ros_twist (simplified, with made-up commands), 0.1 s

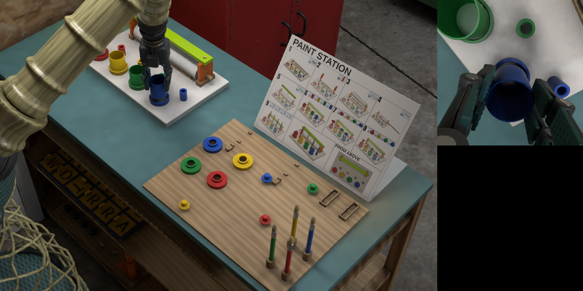R 669 -25 101, 0 0 -100, 69 -72 0, 46. Base. Camera -153 -1259 1407, 44 51 -73, 76 -65 0

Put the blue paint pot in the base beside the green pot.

twist: {linear: {x: -0.001, y: -0.001, z: -0.038}, angular: {x: 0.00, y: 0.00, z: 0.00}}
gripper: {position: 0.036}
cmd_vel: {linear: {x: 0.000, y: 0.000}, angular: {z: 0.00}}
